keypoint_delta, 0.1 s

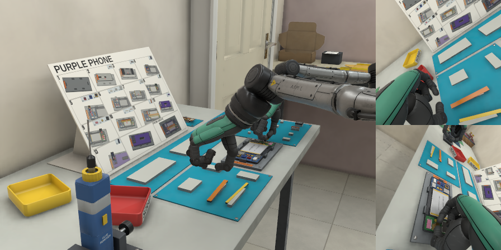R 231 391 1045, -1 100 0, -72 0 -69, 0, tips 17 35 106, 19 56 107, 7 44 69, -10 41 61, -21 40 55. L 50 337 714, 0 100 0, 94 0 -35, 6, tips 18 -32 106, 18 -62 108, 7 -44 74, -10 -40 66, -21 -39 60. Base. Camera 1263, 0 31 95, 100 -1 0

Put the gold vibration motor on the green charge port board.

R500503501502501503496501497t500500499i500499500m500500500r500500500l500500500 L500500500504500498496500502t500500500i500500500m500501500r500500500l500500500 B500500500
